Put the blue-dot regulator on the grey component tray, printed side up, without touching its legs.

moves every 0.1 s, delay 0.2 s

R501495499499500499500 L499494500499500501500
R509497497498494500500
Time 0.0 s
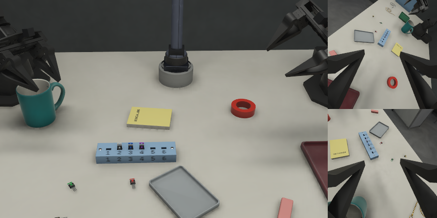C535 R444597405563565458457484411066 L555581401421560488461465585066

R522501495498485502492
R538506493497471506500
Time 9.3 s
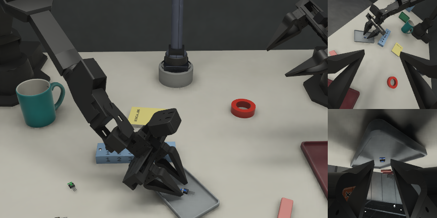C535 R511633372572565476536495593039 L555581401421560488461465585066

R482434524498499506518
R482441524499498507500
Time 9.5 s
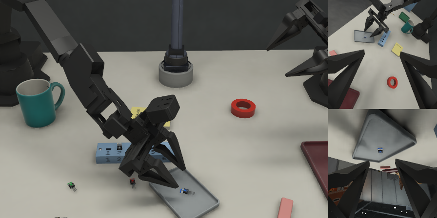C535 R509625375570568476537495593057 L555581401421560488461465585066

R486451519498498506500
R491462512
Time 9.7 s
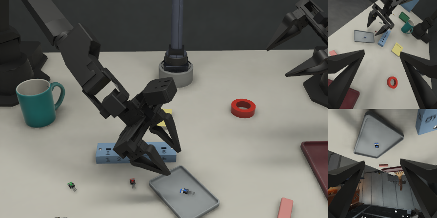C535 R506619379566572478537495593066 L555581401421560488461465585066

hold
hold
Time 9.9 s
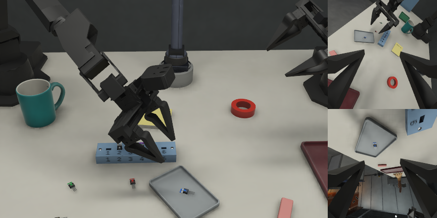C535 R504617381564574479536496593066 L555581401421560488461465585066

hold
hold
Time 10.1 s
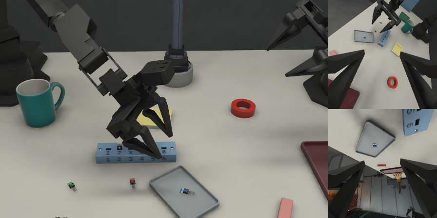C535 R504616381563575479536497593066 L555581401421560488461465585066

hold
hold
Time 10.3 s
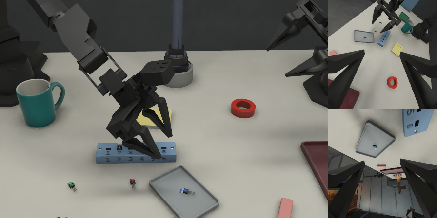C535 R504616381562575479536497593066 L555581401421560488461465585066

hold
hold
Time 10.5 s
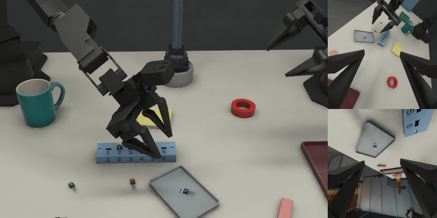C535 R504616381562575479536497593066 L555581401421560488461465585066

hold
hold
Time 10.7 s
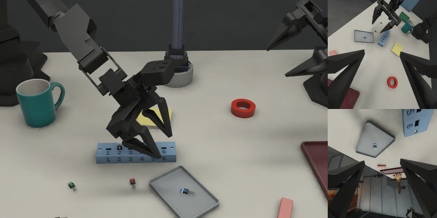C535 R504616381562575479536497593066 L555581401421560488461465585066

hold
hold
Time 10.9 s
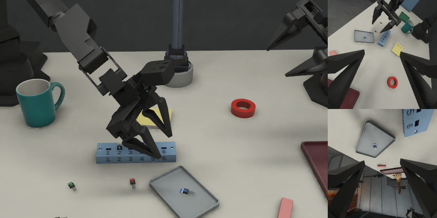C535 R504616381562575479536497593066 L555581401421560488461465585066

done
